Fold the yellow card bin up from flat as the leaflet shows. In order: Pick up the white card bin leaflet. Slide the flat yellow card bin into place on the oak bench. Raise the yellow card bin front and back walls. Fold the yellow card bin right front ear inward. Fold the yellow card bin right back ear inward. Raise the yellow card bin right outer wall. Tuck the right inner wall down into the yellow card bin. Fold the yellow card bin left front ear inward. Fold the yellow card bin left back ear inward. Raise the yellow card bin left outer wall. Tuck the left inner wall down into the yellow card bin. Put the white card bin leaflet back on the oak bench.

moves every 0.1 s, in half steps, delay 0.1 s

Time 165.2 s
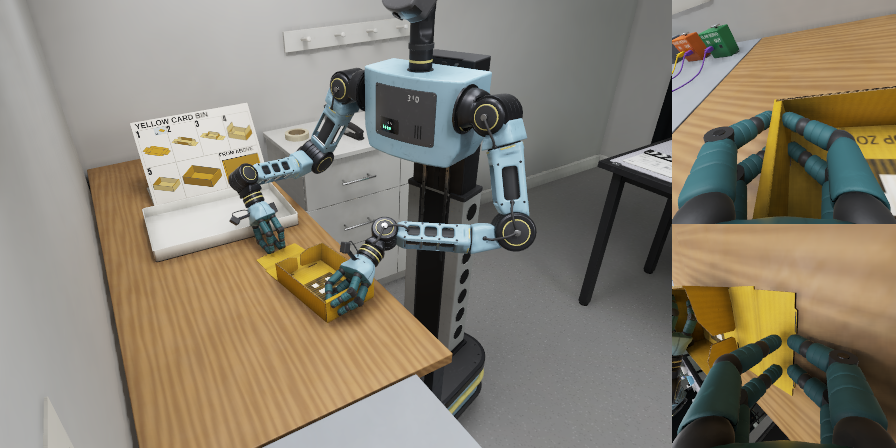C530 R446682535538578450452563561006t519490631i519513631m481513631r481490631e475648619 L488678463441544432435523572004t519505627i519485631m481491629r481510628e596649490

R512490485509498506500 Lm501521488r501474484
R511486487507498505500i500496500m500497500 Lm501521488r501474484
R511482489i500494499m500494499 Lm501521488r501474484
R511476489i500491498m500491498 Lm501521488r501474484
R511472487i500489497m500489497 Lm501521488r501474484
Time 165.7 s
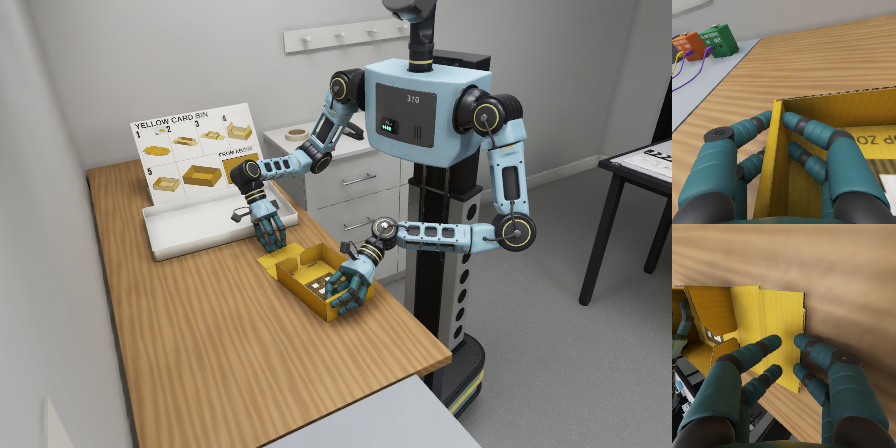C530 R446679534535582454450558564012t519490631i519518634m481518633r481490631e474647618 L488678463441544432435523572004t519505627i519485631m481491629r481510628e596649491

R515472484i500487496m500488496 Lm501521488r501474484
R518472481i500486495m500486496 Lm501521488r501474484
R520474476i500484495m500485495 Li501532480m501521488r501474484
R524478473i500484495m500485495 Lm501521488r501474484
R526484472i500485495m500486495 Lm501521488r501474484
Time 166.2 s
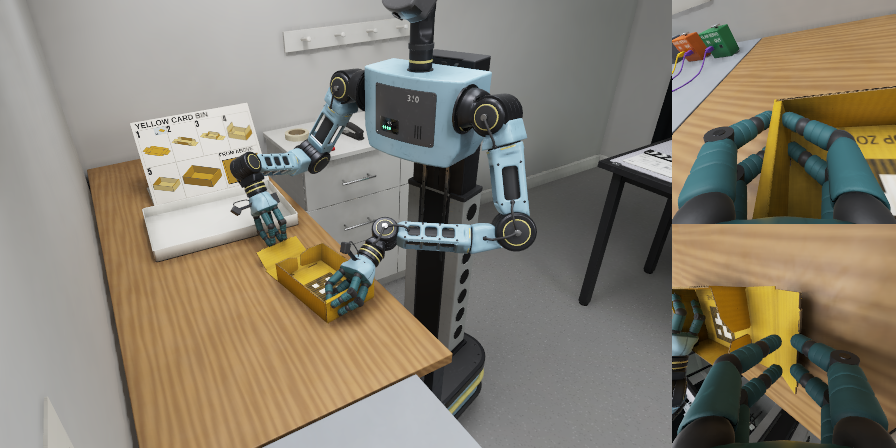C530 R448672532535582455450557565004t519490631i519510631m481510631r481490631e472647616 L488678463441544432435523572004t519505627i519485631m481490629r481510628e596649490

R524492471i500489496 Lm501521488r501474484
R519498479i500496499 Lm501521488r501474484
Ri500500501m500501501 Lt499493496i501532480m501521488r501474484
R499502502i500502501m500507503 Li501532480m501521488r501474484
R486504520i500504502m500509504 Li501532480m501521488r501474484
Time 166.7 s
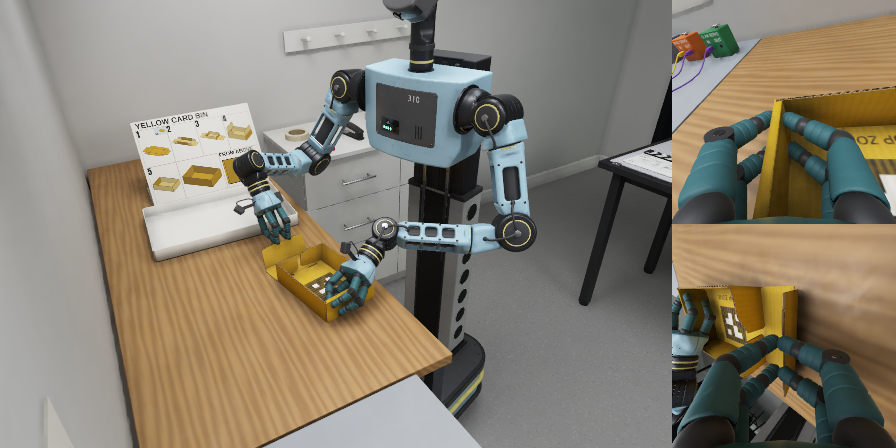C530 R451671529536581454450559564000t519488632i519501628m481501627r481488632e472647615 L488678463441544432435523572004t518505627i519485631m481491629r481510628e596649491

R473512537i500505503m500510504 Li501532481m501521489r501474484
R464524548i500506503m500510504 Li501532481m501521489r501474484
R465526544i500505502m500505502 Li501532481m501521489r501474484
Ri500504501m500501500 Lt500493497r501474484
R490508513 Lr501474484
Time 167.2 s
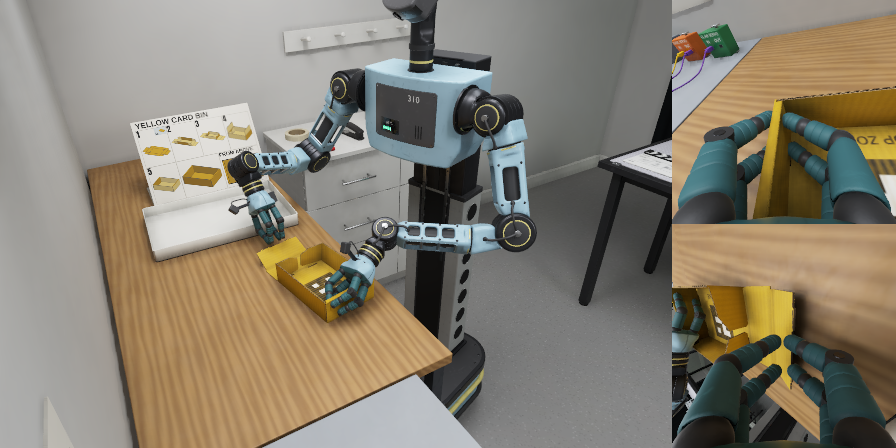C530 R445675536536581453450559564002t519490631i519508631m481511632r481490631e472646619 L488678463441544433435523572004t518505626i519485631m481491629r481510628e596649491

Lr501474484
Ri500501500m500499500 Lr501474484
Li501532480m501521488
Rt500494500i500506500m500505500r500495500 Lm501521488
Rt500482500i500518500m500517500r500483500 Lr501474484
R503500499m500517500r500483500 Lr501474484
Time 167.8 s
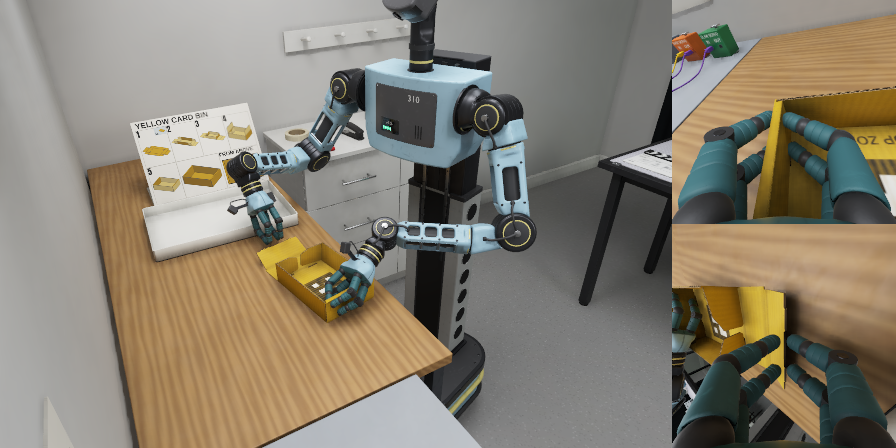C530 R444675537536581454450559564016t519483631i519515631m481515631r481485631e472646620 L488678463441544433435523572004t518505627i519485630m481491629r481510628e596649491

Lr501474484
Lr501474484
Lr501474484
R500502500
R500516500
R503532499
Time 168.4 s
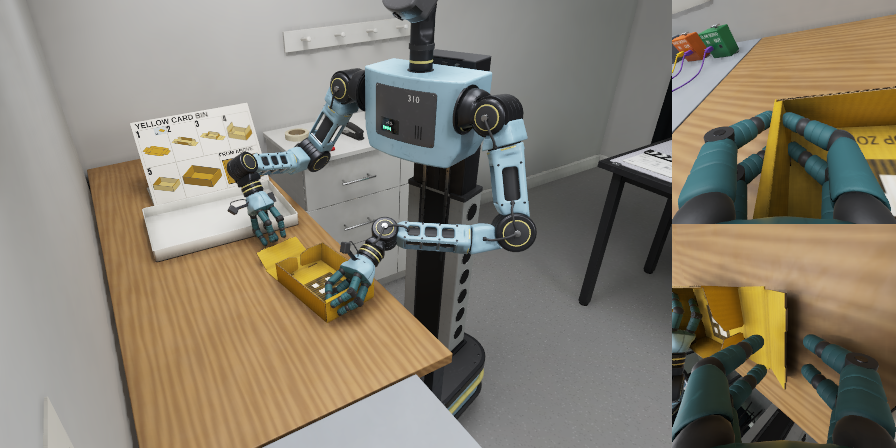C530 R444675537536581454450559564040t519472631i519528631m481528631r481472631e472646619 L488678463441544433435523572004t518505627i519485630m481491629r481510628e596649491

R507532492499500497500
R515524482497500497500
R524510473493500495500
R530504467491500494500
R535502460491500494500
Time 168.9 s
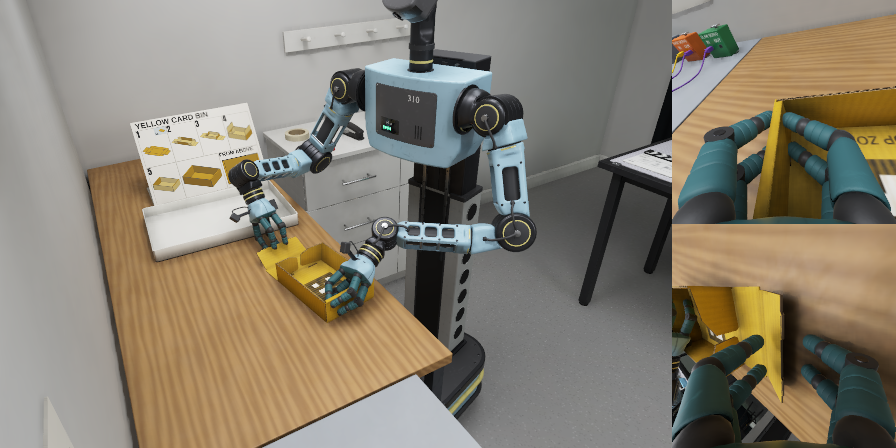C530 R447680533538579452451561562039t519472631i519527631m481527631r481472631e474648618 L488678463441544433435523572004t518505627i519485630m481491629r481510628e596649491

R537502454493500495500
R538500453495500496500i500502501m500503501
R537496454495500496500i500503501
R533490459495502496500
R531484465493500495500
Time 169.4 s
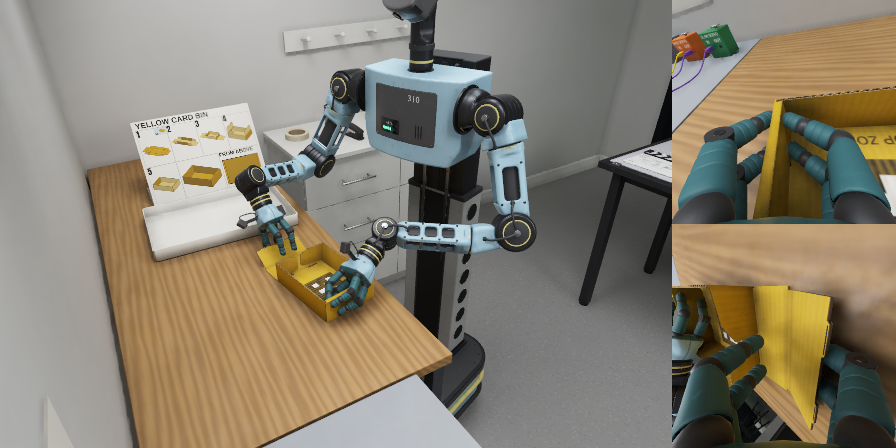C530 R454679524540576449453565560039t519472631i519527631m481527631r481472631e477650613 L488678463441544433435523572004t518505627i519485630m481491629r481510628e596649491

R527474470i500502500m500502500
R526466472i500499500
R524462471m500498499
R525462469i500496500m500497499
R528464466i500495499m500496499
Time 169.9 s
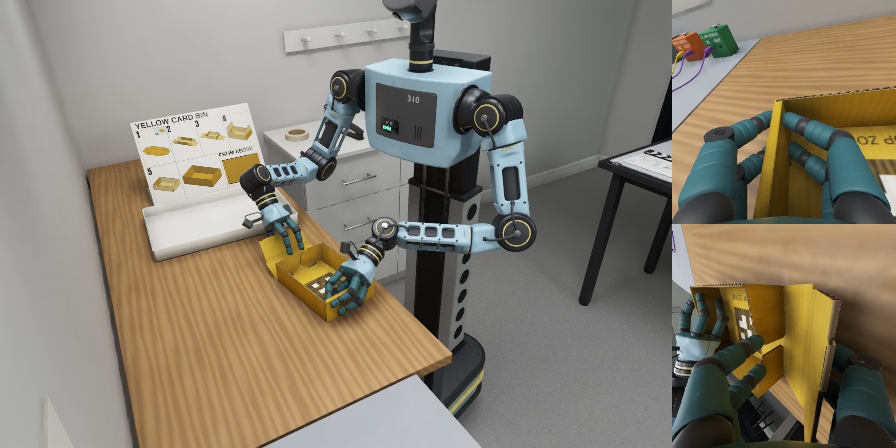C530 R459674518541574447454567558044t519472631i519532632m481532631r481472631e477650608 L488678463441544433435523572004t518505627i519485630m481491629r481510628e596649491

R531470465i500495499m500495499
R528480466i500495499
R524488473i500495499m500495500
R515494482i500495499m500496500 Lm500520489
R506496496
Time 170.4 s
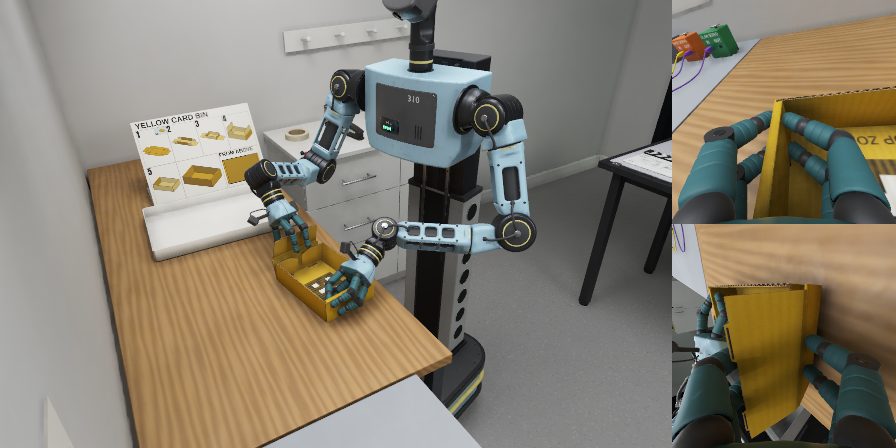C530 R464669511541574447454567558041t519472631i519529631m481529631r481472631e477651603 L488678463441544433435523572004t518505627i519485630m481491629r481510628e596649491

R489502517
R470504538i500495500
R453498559i500496500m500497500
R442486572
R436470580m500501500 Lr500473483
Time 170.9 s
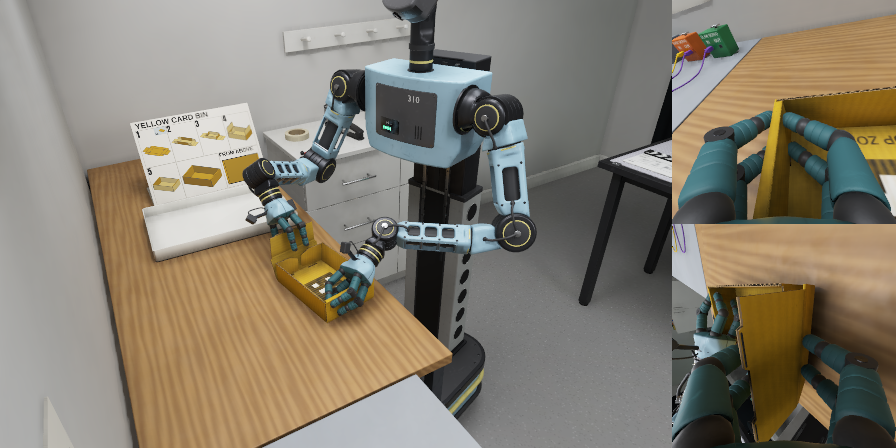C530 R460669517542574447454567558038t519472631i519526631m481526631r481472631e476650609 L488678463441544433435523572004t518505627i519485630m481491629r481510628e596649491

R436462582i500501500m500502500
R433476583499500497500i500502500
R436504582495500496500i500503500
R448548566494500493500
R466576543
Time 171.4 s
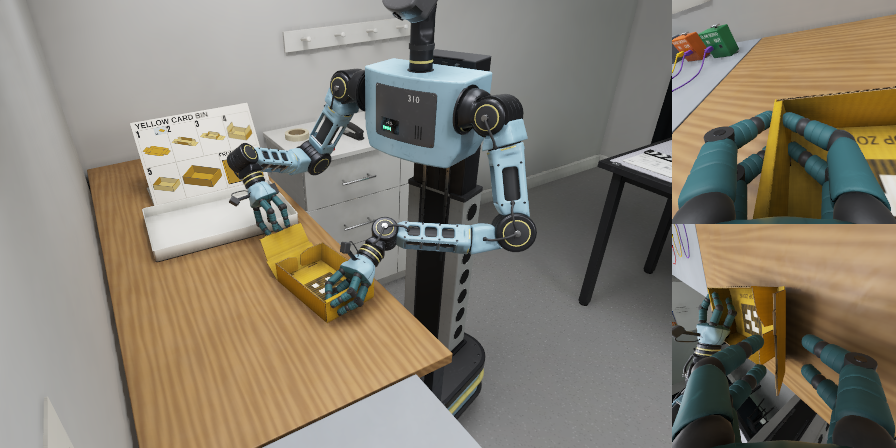C530 R446665534542572445455569557039t519472631i519527631m481527631r481472631e473647618 L488678463441544433435523572004t518505627i519485630m481491629r481510628e596649491

R483568521
R494540509500500500500
hold
hold
hold
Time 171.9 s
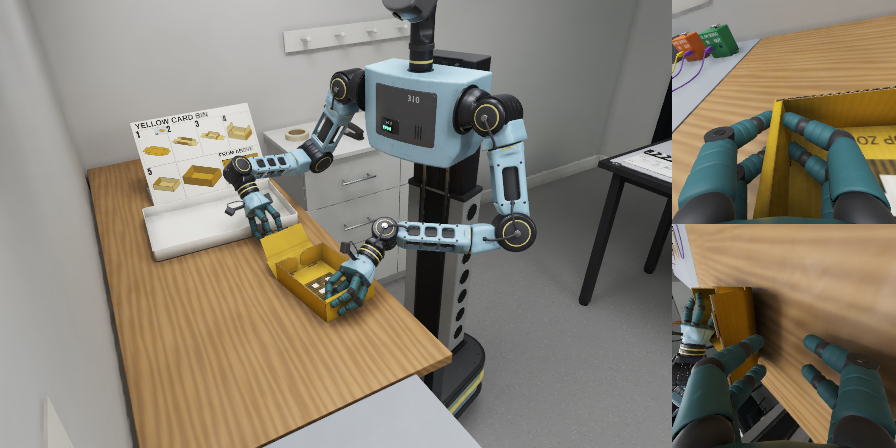C530 R443675538544571444457571556040t519472631i519528631m481528631r481472631e475647620 L488678463441544433435523572004t518505627i519485630m481491629r481510628e596649491

R511512487
R524524473
R535522460
R540510453
R538492453
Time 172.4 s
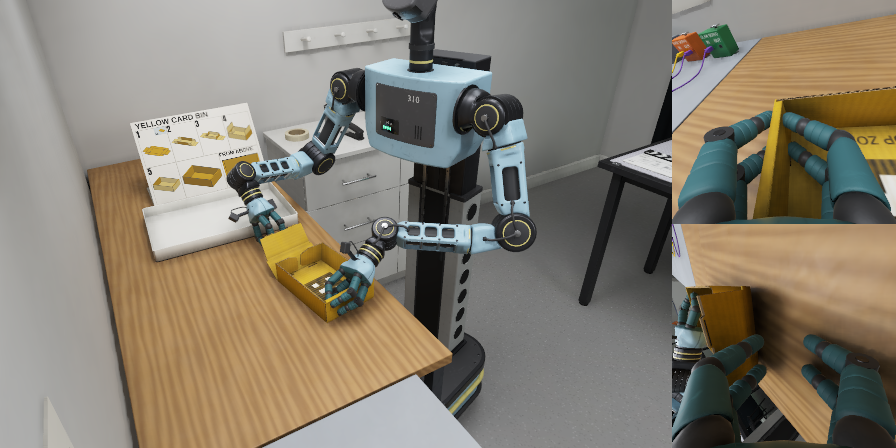C530 R447678533544571445457571556040t519472631i519528631m481528631r481472631e476648618 L488678463441544433435523572004t518505627i519485630m481491629r481510628e596649491

R538480453
R537470454
R539466455
R540464453498506506500
R538462453496510511500
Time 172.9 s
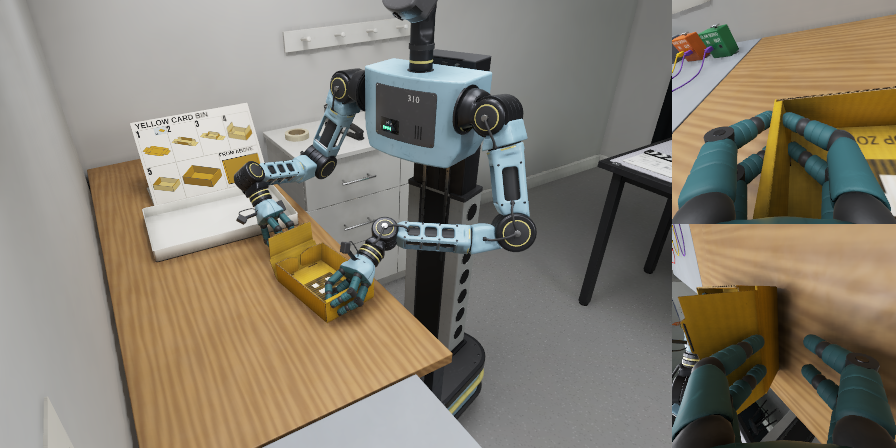C530 R455673522543571444456570556039t519472631i519528631m481528631r481472631e477650612 L488678463441544433435523572004t518505627i519485630m481491629r481510628e596649491

R533468453499512519500
R526476454506512524500
R521486457513512527500r500498500
R519492456519510529500r500497500
R517498457522508532500
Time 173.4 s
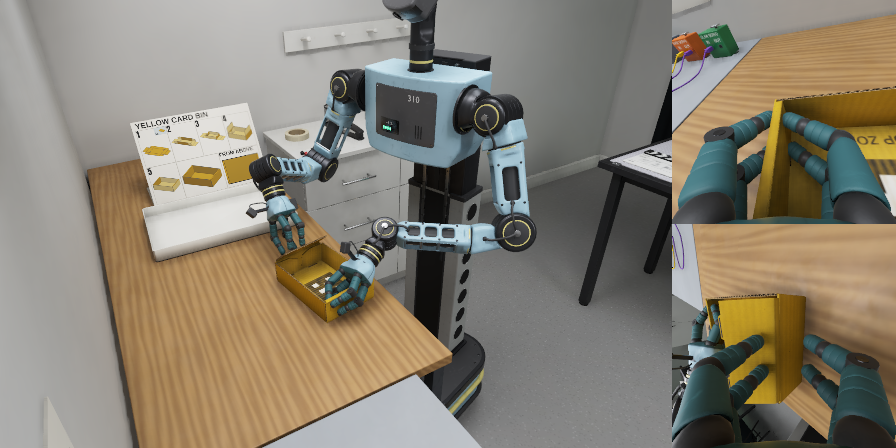C530 R461668513526580446451559564040t519472631i519528631m481528631r481475630e478651607 L488678463441544433435523572004t518505627i519485630m481491629r481510628e596649491

R515504461524506533500r500495501
R511506466524504531500
R506510472526502527500r500497501
R497512481527502524500r500498501
R488514491526502521500
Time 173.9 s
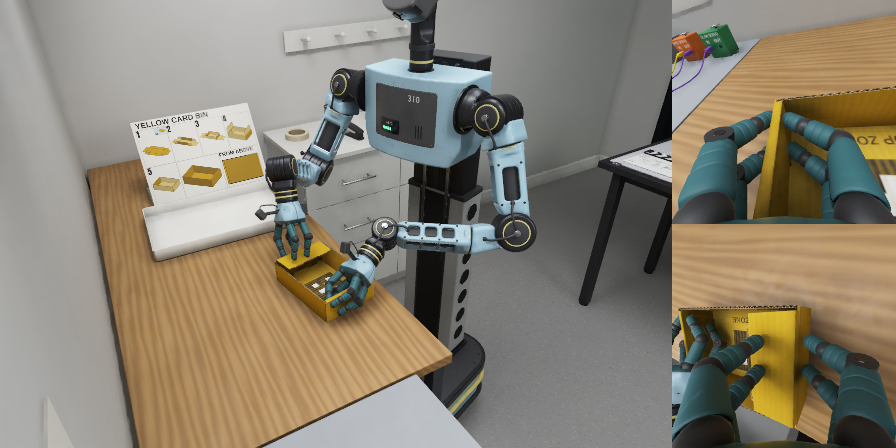C530 R462670506507592461442535574040t519472631i519528631m481528631r481470631e474649596 L488678463441544433435523572004t518505627i519485630m481491629r481510628e596649491

R484516496524500520500
R486516497522500520500r500501500
R489518496521500519500r500503500
R494518493519500516500
R497520492518500515500r500504500
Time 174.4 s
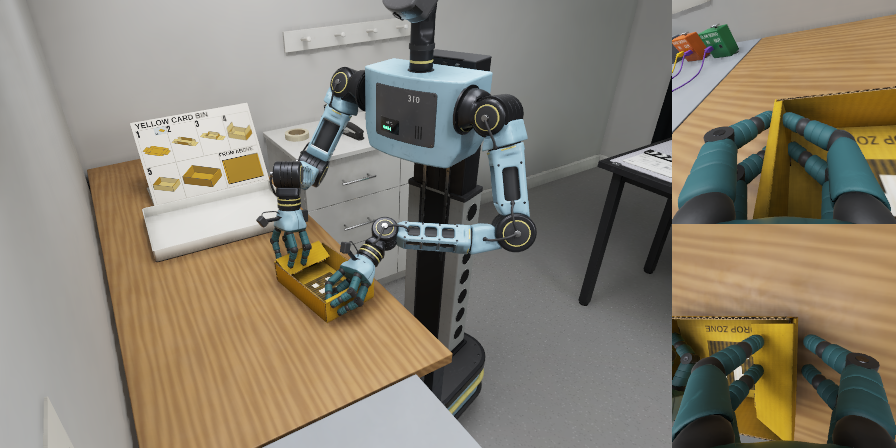C530 R459673505494597477439514578040t519472631i519528631m481528631r481469632e472646589 L488678463441544433435523572004t518505627i519485630m481491629r481510628e596649491

R499518491515500512500
R498518493513500511500r500503499
R498518495510500508500
R496518499508500507500
R494518504506500507500r500501500
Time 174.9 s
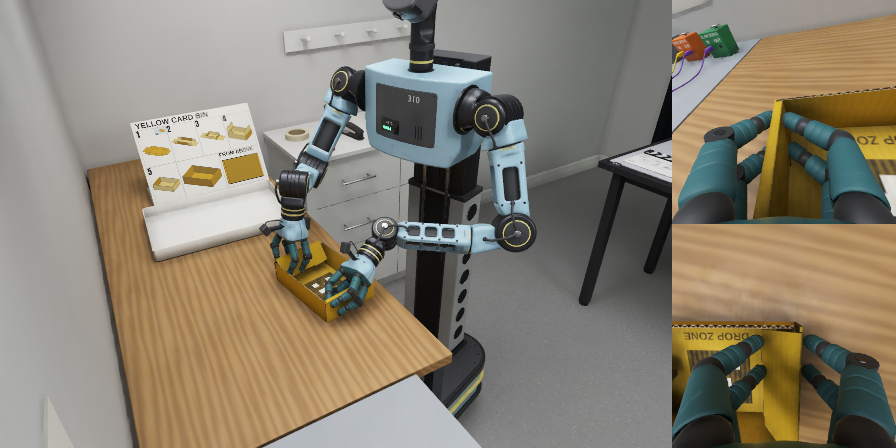C530 R459677504487598486438503579040t519472631i519528631m481528631r481473631e472645585 L488678463441544433435523572004t518505627i519485630m481491629r481510628e596649491

R493516506
R494516509
hold
hold
Rr500501501
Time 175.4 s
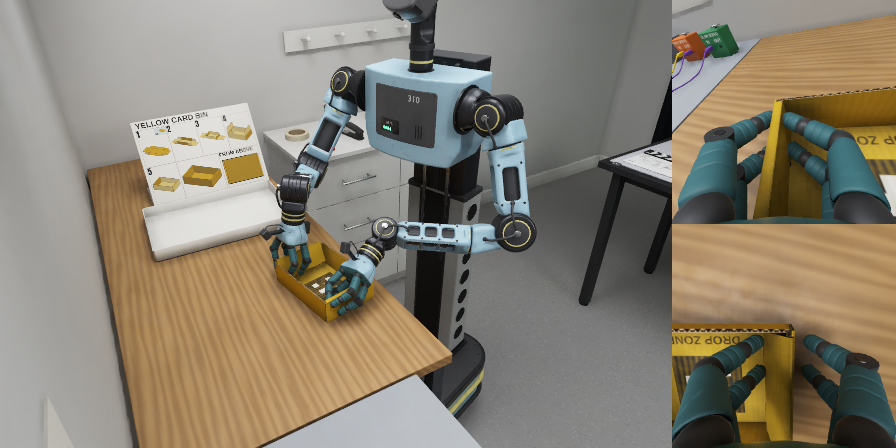C530 R458680505485598488438500579040t519472631i519528631m481528631r481471631e472645585 L488678463441544433435523572004t518505627i519485630m481491629r481510628e596649491

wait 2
Rt500505500i500495500m500495500r500501500
Rr500500499
R499502502t500505500m500495500
Rt500500499i500496500m500495500r500501500
Ri500496500m500495500r500500501
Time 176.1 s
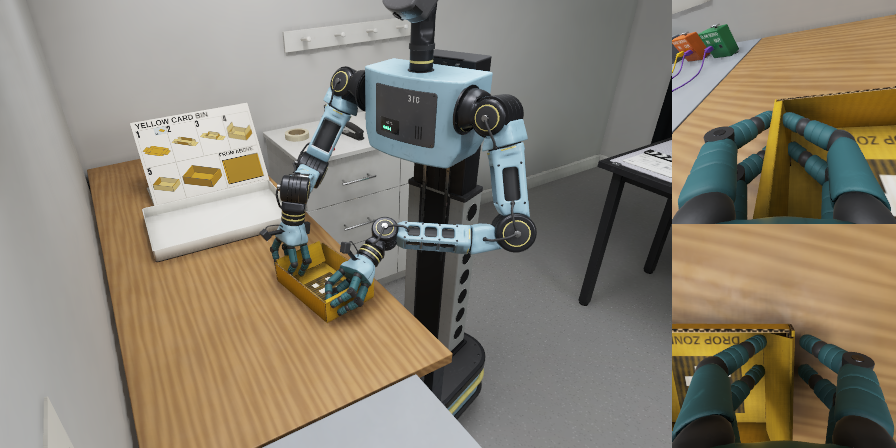C530 R458680505485598488438500579032t519475632i519523631m481523631r481470631e472645585 L488678463441544433435523572004t518505627i519485630m481491629r481510628e596649491

R499502502504500501500i500496500m500495500
Ri500496500m500495500
R500502500505500504500t500499500i500496500m500495500
R500502500505500504500i500496500m500495500r500501499
R500504500505500504500i500496500m500495500
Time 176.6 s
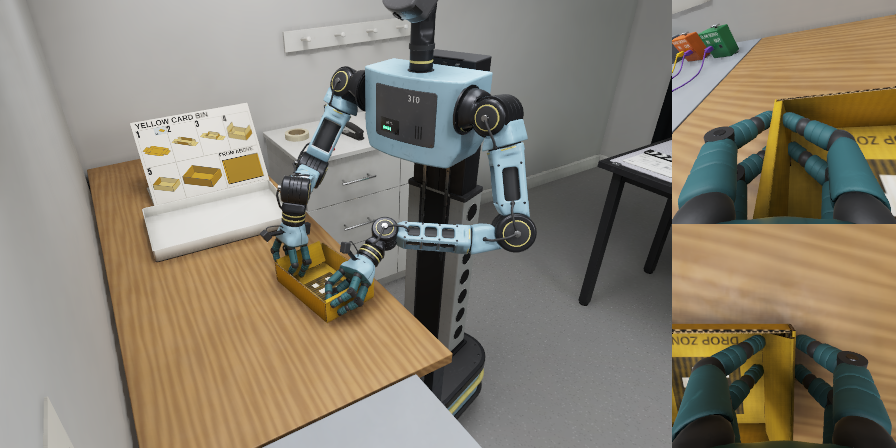C530 R458680505483598490438497579028t519473631i519517631m481515631r481469632e472645584 L488678463441544433435523572004t518505627i519485630m481491629r481510628e596649491

R500504500505500504500i500496500m500500501
R502504501505500504500t500499501i500496501m500501500r500501500
R502504501505500504500t500503499i500495498m500493497r500506499
R502504501505500504500t500512497i500483492m500480491r500520495
Rt500521493i500472484m500470484r500531489
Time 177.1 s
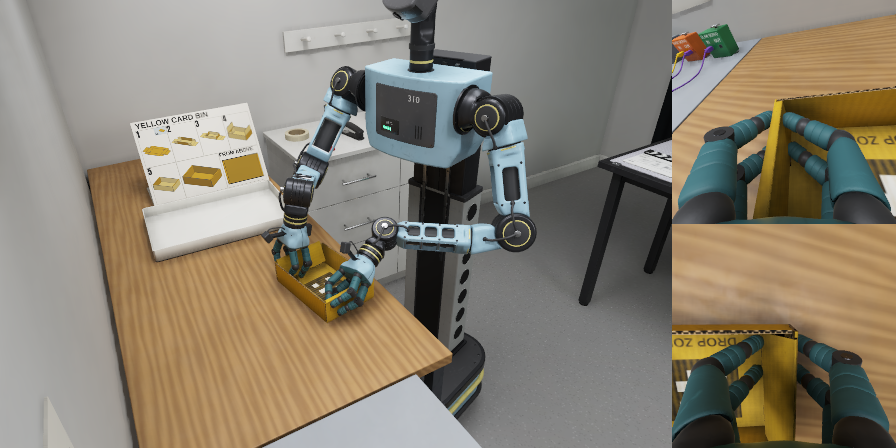C530 R458681505480598494439492578024t519474630i519514631m481513631r481471631e472644582 L488678463441544433435523572004t518505627i519485630m481491629r481510628e596649491

R502502501t500522492i500470482m500469482r500533487
R503500499500500500500i500472484
Rt500513495r500525489
Rr500522490
R507496494
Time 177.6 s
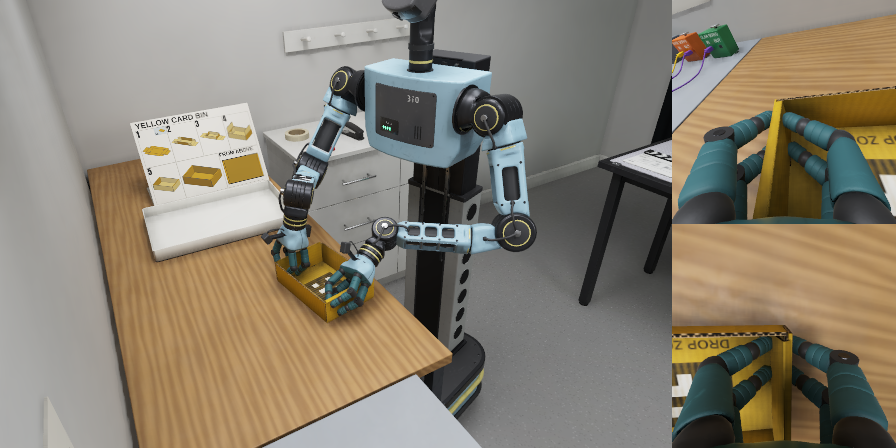C530 R457681506479598496439491579009t519482628i519508628m481507629r481480629e472644582 L488678463441544433435523572004t518505627i519485630m481491629r481510628e596649491

Rm500475485
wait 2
R506496496500500500500
R505496498502500501500
R504496500503500503500
R504496500
R504496501503500503500
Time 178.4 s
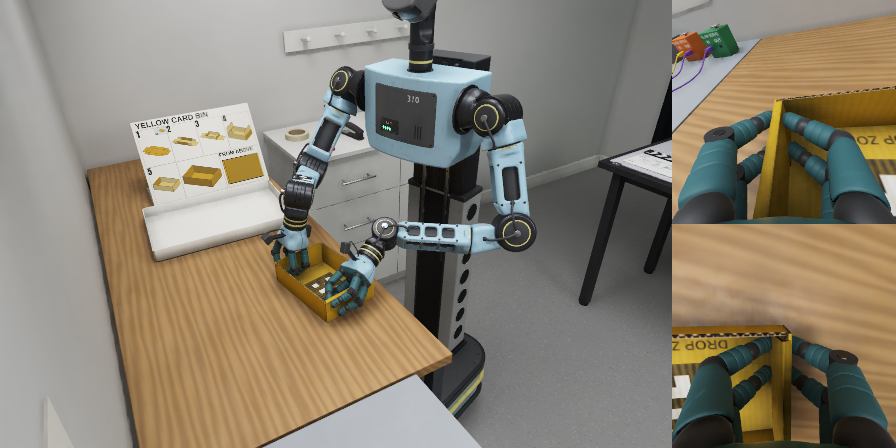C530 R457681506478598497439489579009t519482628i519507628m481506628r481480629e472644582 L488678463441544433435523572004t518505627i519485630m481491629r481510628e596649491

R502496501503498503500i500478486m500477486r500523490
hold
hold
R503498499500500500500
hold
hold
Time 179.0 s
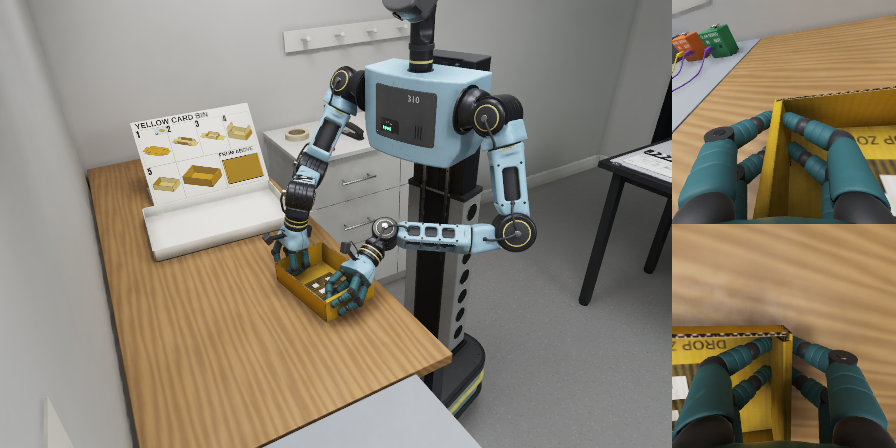C530 R457681506477597499439486578008t519482628i519507628m481506628r481480629e472644581 L488678463441544433435523572004t518505627i519485630m481491629r481510628e596649491

hold
R503496499504500506500
R503496497511500511500i500478487m500478487
R503498497515500512500
R503498497516498513500r500523489
R503498499516498515500i500477486m500478486
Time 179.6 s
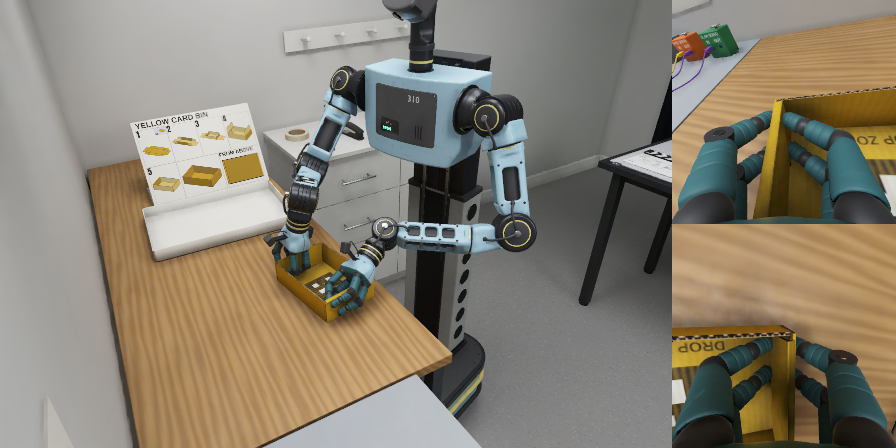C530 R457681506472596506440478577009t519483628i519508629m481506629r481481629e472642578 L488678463441544433435523572004t518505627i519485630m481491629r481510628e596649491

R503498499516498515500i500477485m500477485 Lm500519490
R503498499513498511500i500476485
R503498499508498507500r500522491
Ri500476484
hold
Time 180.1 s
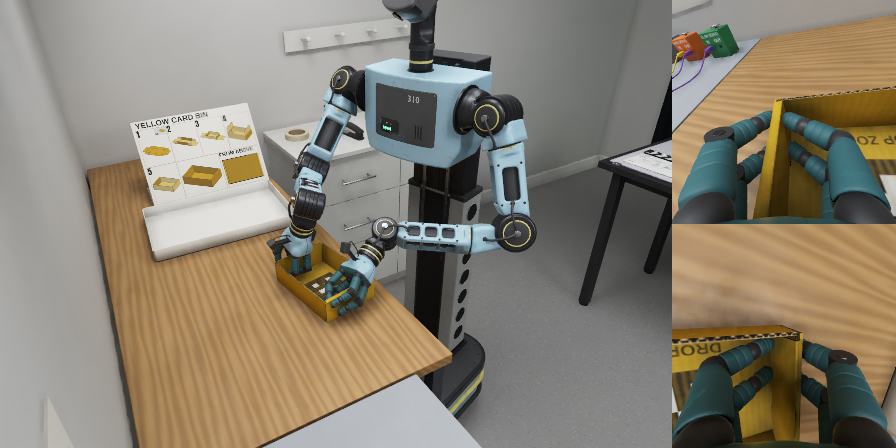C530 R457681506467593513442469575008t519484628i519508629m481506629r481481628e473641574 L488678463441544433435523572004t518505627i519485630m481491629r481510628e596649491

Ri500475484 Lr500473482
Rr500521492
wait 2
R503496499494496504500t500505499i500483490m500485491r500514496
R503494499485494505500t500501500i500488493m500490494r500508498
R503490499472492511500t500499501i500492496m500494497r500504500
R503488499464490516500t500498501i500494497m500496498r500500501
R503486499460490519500t500497501i500496497m500498499r500498501e486518563
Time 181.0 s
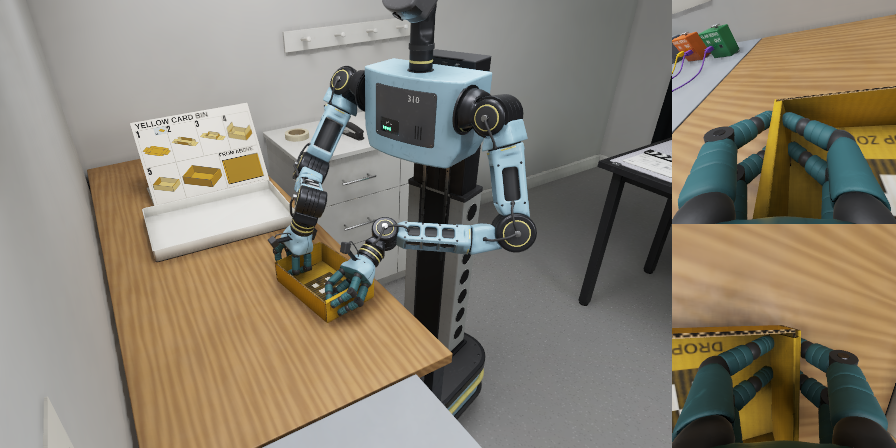C530 R457680505464593503441474576011t519482629i519509629m481507629r481480628e472643580 L488678463441544432434523572004t518505627i519485630m481491629r481510628e596649491

R501486498460490521500t500496501i500497498r500499501e485514565
R499488497459492523500t500496501i500498499m500498499r500499501e486512563
R498490499460492525500i500498500m500498499r500500501
R499500502501500498500t500498500i500499499m500498499r500499500 L500500500500500500500
R500502500514502491500t500499500i500498499m500498499r500501500
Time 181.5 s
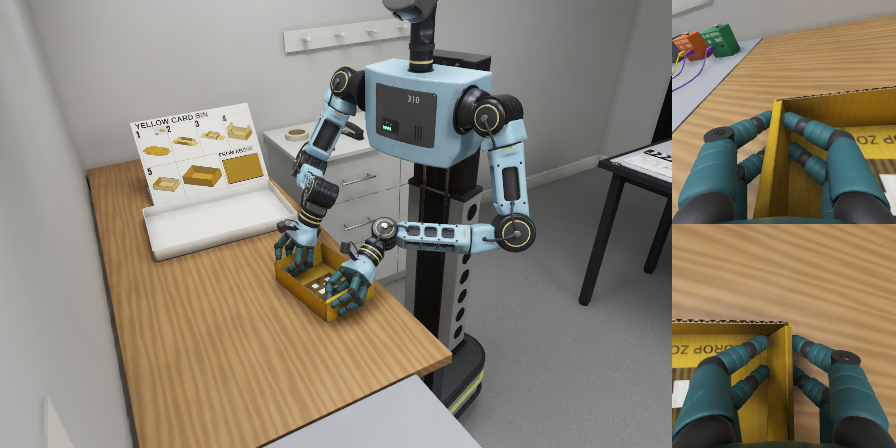C530 R456678505450583476439487578018t519478630i519511630m481509630r481475630e470646592 L488678463441544432434523572004t518505627i519485630m481491629r481510628e596649491

L500500500
Lr500472482
R503500503 Lt501493496
Rr500501499
R501498503487498512500i500499500r500501500 Lr500473483
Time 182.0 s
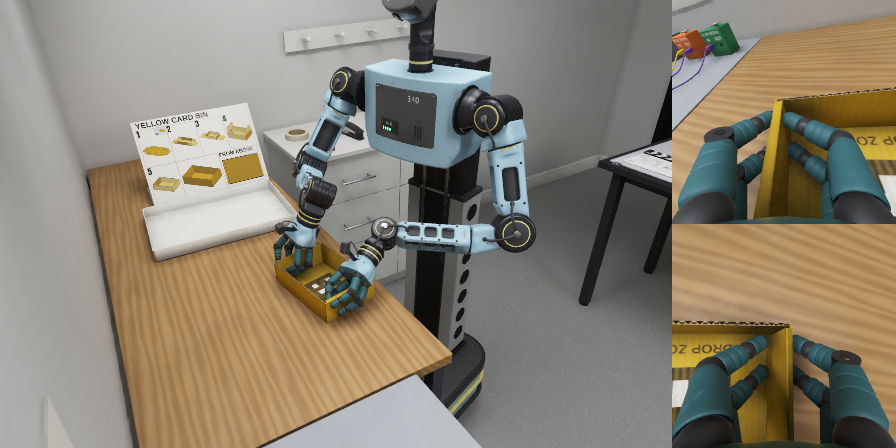C530 R456679505455588484440484578018t519477630i519511630m481509630r481475630e471646588 L488678463441545433434522572003t519505627i519486630m481491629r481510628e596649491

R499494504464494531500t500499501m500499500r500501500
R499492504451492543500r500501500e492508576
R499494502452492541500t500499500r500501500e498508572
R500496500463492535500t500503499i500497499m500497499r500503499e513512554
R503498499473494530500e528518539
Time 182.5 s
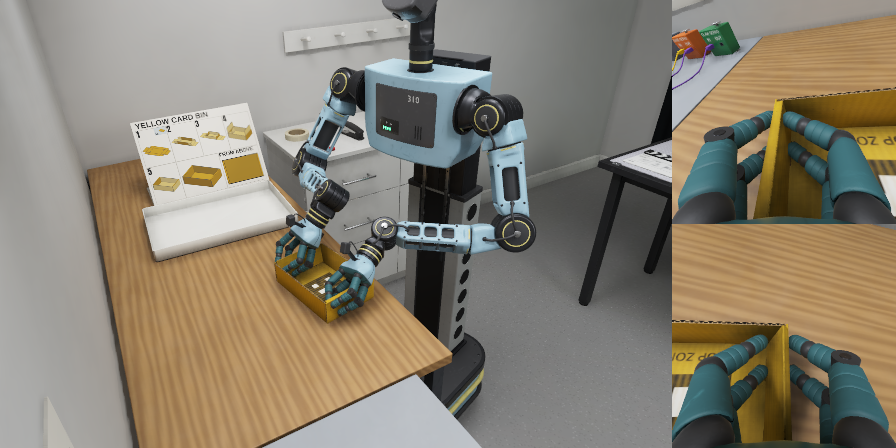C530 R456677504438568461439490579019t519477630i519511630m481509630r481474630e471647600 L488678463441545432434522572003t519505627i519486630m481491629r481510628e596649491

R503498499480494529500t500502500e537520532 Lt499493497
R504500501485496528500r500503500
R504502501488496525500e525512518
R504506501489498523500
R504512500490498520500e523510511
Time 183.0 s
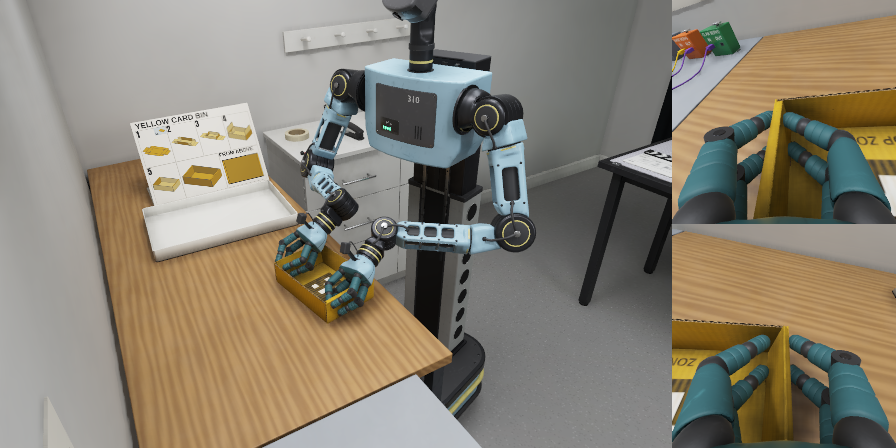C530 R456676504428551452439487578018t519478630i519512630m481509630r481475630e477650604 L488678463442545432433522571004t518505627i519486630m481491629r481510628e596649491

R504516500492498516500i500496499e525510512 Lr500472482
R504520500e523510511
R504522501491498512500m500496499
hold
R501520503i500493498
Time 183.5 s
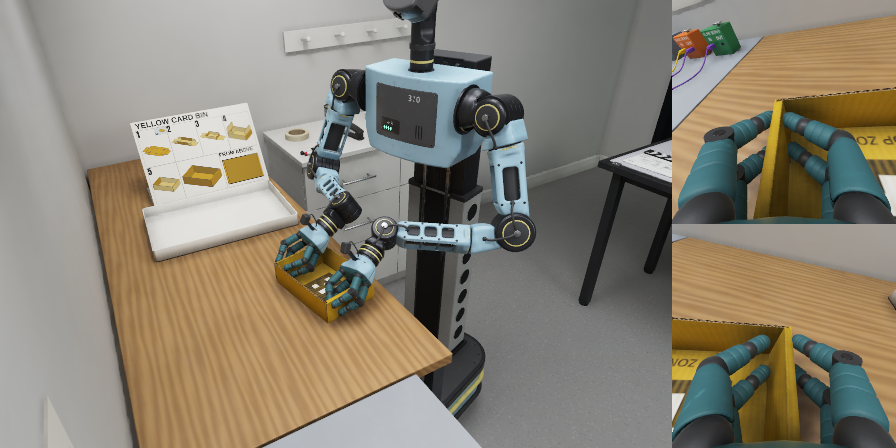C530 R457677503427548452440486579021t519478630i519516632m481511631r481477630e481652604 L488678463442545432433522571004t518505627i519485630m481491629r481510628e595649491

hold
Lm500520489
hold
hold
hold
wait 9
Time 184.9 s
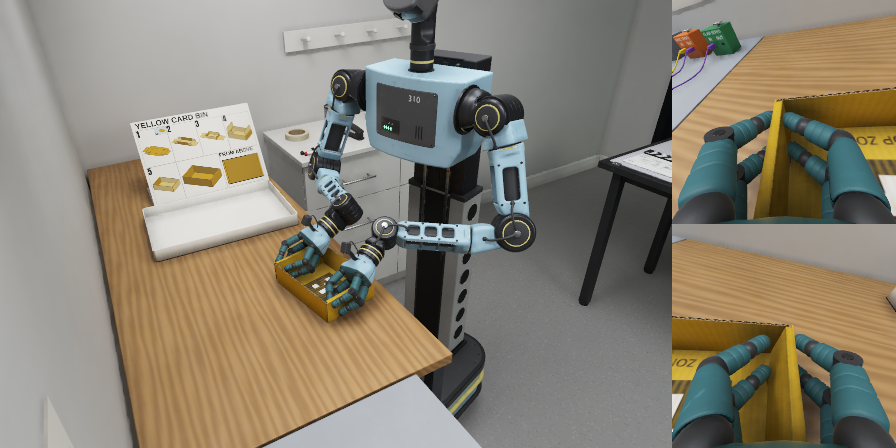C530 R457677503426547453440486579022t519478630i519517632m481512631r481477630e481652604 L488678463442545432433522571004t518505627i519485630m481491629r481510628e595650491

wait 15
Rt500502499i500488496m500491496r500503499
Rt500509497i500478491m500481491r500514496
Rt500516494i500468483m500471483r500525490
Rt500516493i500465479m500468480r500527487
Rt500510495
R499516502t500504499 Lm499520489
Rt500504499 L496500500m499520489
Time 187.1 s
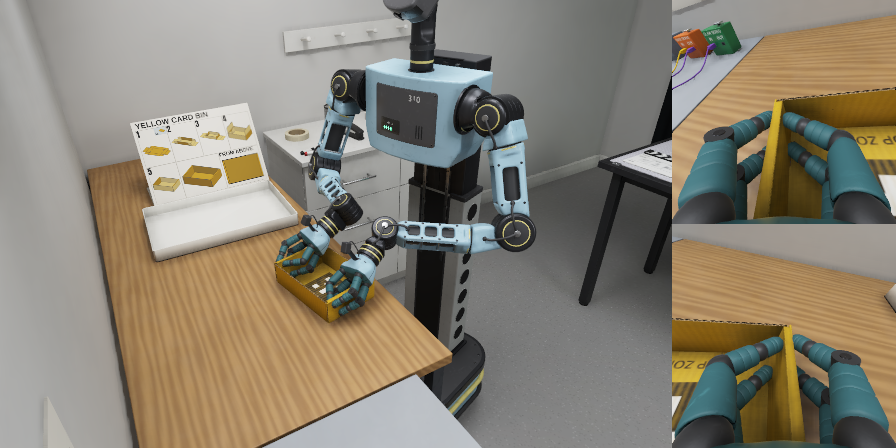C530 R457677504425547454442486580005t519492625i519513631m481509630r481481629e481652604 L488678463442545432433522571004t518505627i519485630m481490629r481510628e595650491

Rr500525488 Lm499520489
Lm499520489
Lm499520489
Lt501493497m499520489
Lm499520489
R499514502 Lm499520489
R499510502 Lt500493497m499520489
R499506504495492507500 Lm499520489
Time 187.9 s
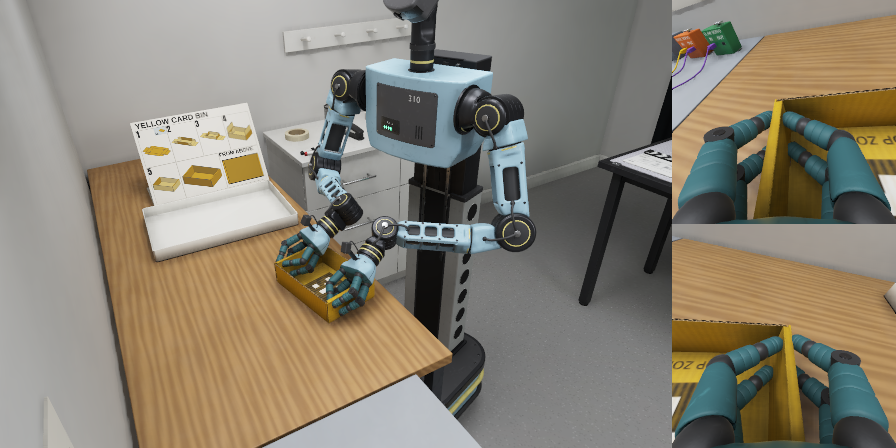C530 R456677504425548454442486580005t519492625i519513631m481509630r481482629e481652604 L488678463442545432433522571003t519505627i519485630m481490629r481510628e595650491

R497504503496492505500
R497502503495492502500
R499502504i500469481r500520490
R499502504t500505498r500514494
hold
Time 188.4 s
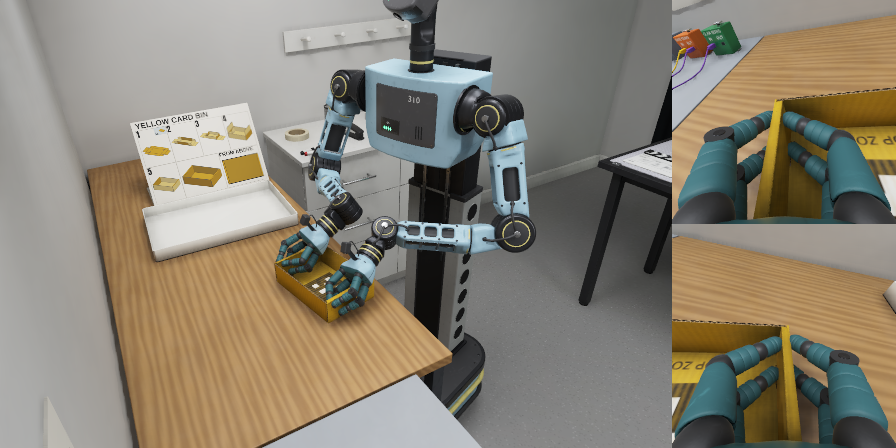C530 R456677504425549455443486581003t519492626i519511631m481507630r481488627e482652604 L488678463442545432433522571003t519505627i519485630m481491629r481510628e596650491

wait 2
R499506502493490506500t500506497
R501510503493488508500
R502514501493488508500
R502516501493488508500
Rt500505498r500518491
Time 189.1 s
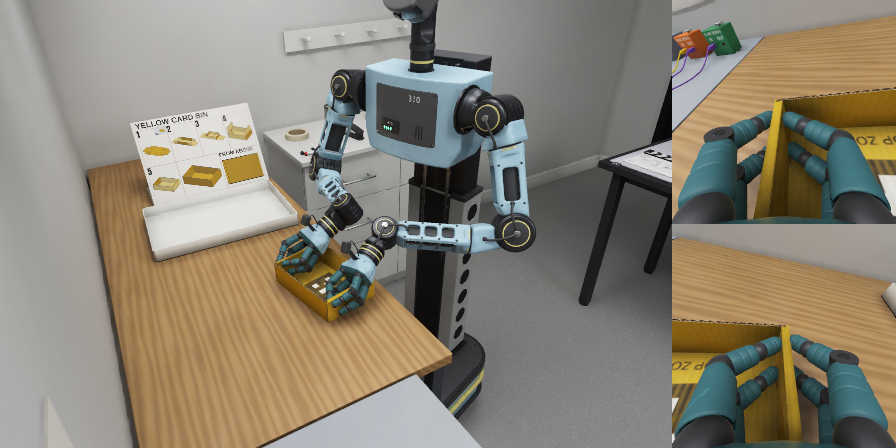C530 R456677504424548455443485581003t519492625i519511631m481507630r481488627e482652603 L488678463442545432433522571003t519505627i519485630m481490629r481510628e595650491

hold
hold
R502516501t500502499i500473484m500475484r500514493
R502518501t500498501i500478489m500480489r500508497
R502520501t500495503i500483492m500484492r500503499
Rt500494503i500486493m500487494r500500499
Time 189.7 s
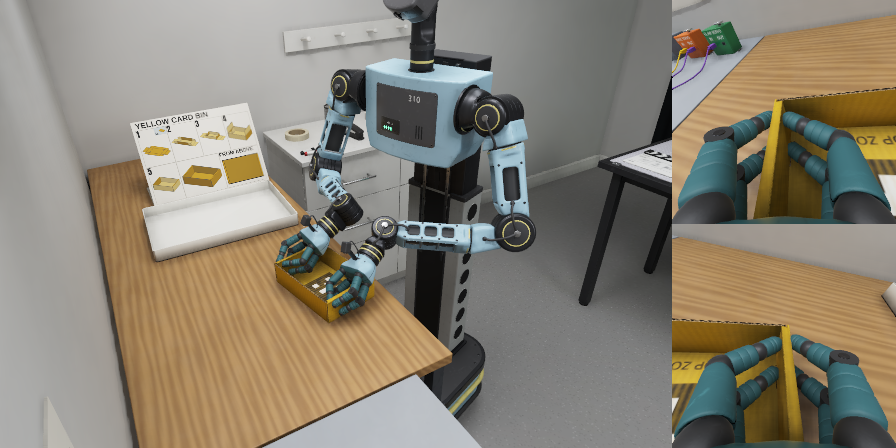C530 R456677504424548455443485581006t519490627i519512631m481508631r481488628e482653603 L488678463442545432433522571003t519505627i519485630m481490629r481510628e595650491

R500520500t500494502i500488494m500489494r500498500
R500520500t500495501i500489495m500491495r500496501
R498502499500500500500t500496501i500490496m500491496r500495502 L498500499500500500500
Ri500489496r500496501
hold
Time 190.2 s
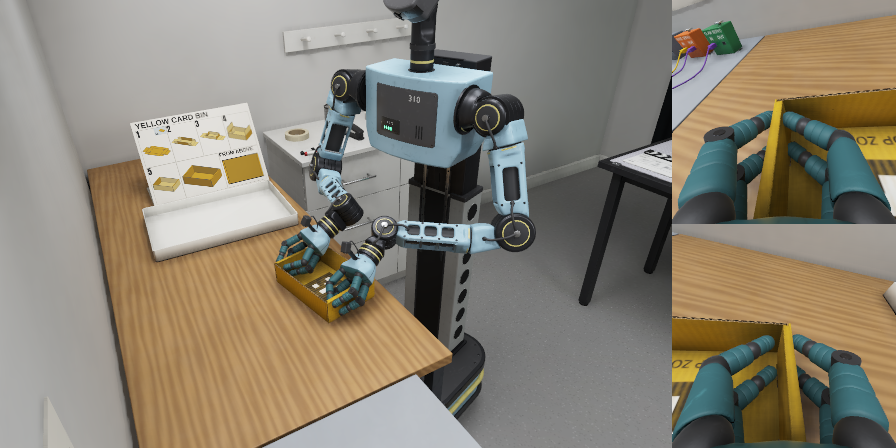C530 R456677504425550457444484581014t519482629i519512631m481509630r481483629e483653602 L488678463443545432432521571003t519505627i519486630m481490629r481510628e595650491

R500500500
L499500502
Ri500492497m500493497
R502508501494492504500t500499500m500494497r500499500
R503516499488486508500i500493497
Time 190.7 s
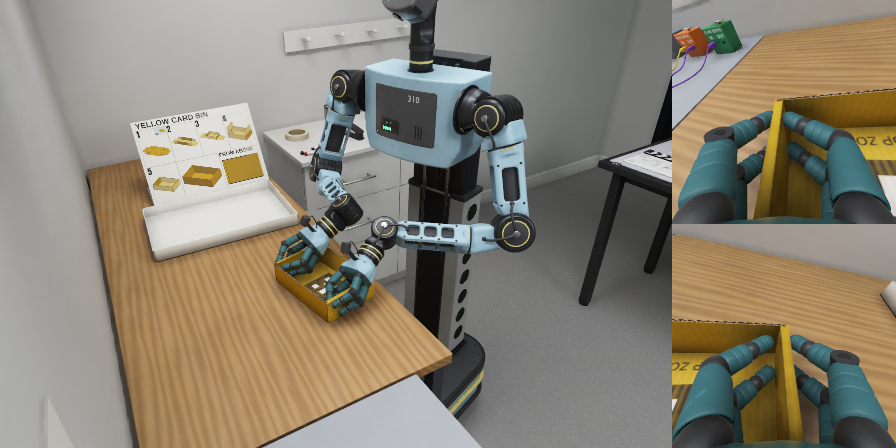C530 R456677504424549457444485581014t519482629i519512631m481508630r481482629e483653602 L488678463443545432432521571003t519505627i519486630m481490629r481510628e596650491

R504520500487482510500m500495498r500498501
R502522501488484508500t500499501i500492497
Ri500491497
hold
Rr500499500
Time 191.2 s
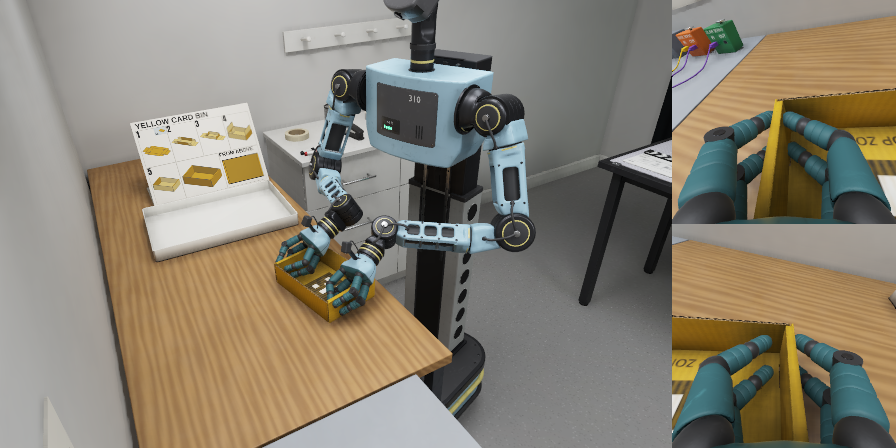C530 R457677503426547452440486579020t519480630i519516632m481512631r481480630e482652604 L489678463443545431432521570003t519505627i519486630m481490629r481510628e595650492

hold
hold
hold
hold
hold
hold
hold
hold
hold
hold
hold
hold
hold
hold
hold
hold
hold
hold
Lt499492496i500531481r500473483
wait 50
R499514502493494508500 Li500528484m500519490r500476486
R500508500497494507500t500505498i500482493m500484493r500508498 L496500500t500497498i500514494m500509496r500488494
R503506499499494508500t500512495i500471486m500474486r500519493 L496498500t500501500i500499500m500499500r500501500
R503504499499494508500t500517492i500465479m500467479r500525488 L494494498500504500500t500503500i500498500m500497500r500503500
